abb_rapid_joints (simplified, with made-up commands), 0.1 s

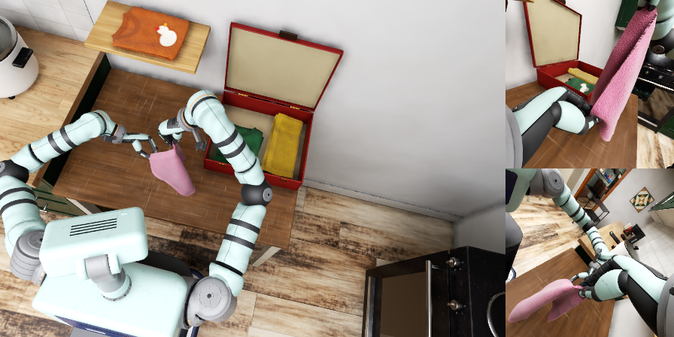R joints 98 31 -28 82 145 -127 24, 472 3 1161, 0 -1 -100, -14 99 -1, 0, tips 13 33 105, 19 43 106, 4 39 104. L joints 59 61 -38 103 138 -68 40, 473 93 981, -56 -61 -56, -77 63 8, 0, tips 15 -40 101, 18 -46 105, 4 -41 103. Torso joints 188. Base. Camera 75 -221 2036, 40 -2 -92, 23 -96 12
T_ROB_R: MoveAbsJ [98.4,31.3,-27.5,81.7,145.4,-126.8,23.6], v10, fine, tool0;
T_ROB_R: g_MoveTo 0.0;
T_ROB_R: Set_thumb [12.5,32.7,105.4];
T_ROB_R: Set_index [18.5,42.7,105.7];
T_ROB_R: Set_middle [3.6,38.8,104.4];
T_ROB_L: MoveAbsJ [59.1,61.1,-38.0,103.0,138.2,-67.7,39.6], v10, fine, tool0;
T_ROB_L: g_MoveTo 0.0;
T_ROB_L: Set_thumb [15.0,-39.8,101.5];
T_ROB_L: Set_index [17.7,-46.4,104.7];
T_ROB_L: Set_middle [3.9,-40.6,103.0];
Set_torso [188.4];
Set_base [0.0,0.0,0.0];

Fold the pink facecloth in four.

T_ROB_R: MoveAbsJ [96.9,31.5,-26.6,84.7,142.1,-125.7,29.1], v150, fine, tool0;
T_ROB_R: Set_thumb [17.1,67.0,86.9];
T_ROB_R: Set_index [14.5,18.7,92.6];
T_ROB_R: Set_middle [4.4,30.0,99.0];
T_ROB_L: MoveAbsJ [58.5,63.5,-37.3,104.8,136.8,-66.7,40.3], v100, fine, tool0;
T_ROB_L: Set_thumb [16.7,-59.7,90.2];
T_ROB_L: Set_index [16.3,-27.6,95.4];
T_ROB_L: Set_middle [4.2,-36.6,100.4];
Set_base [-0.2,0.1,0.0];
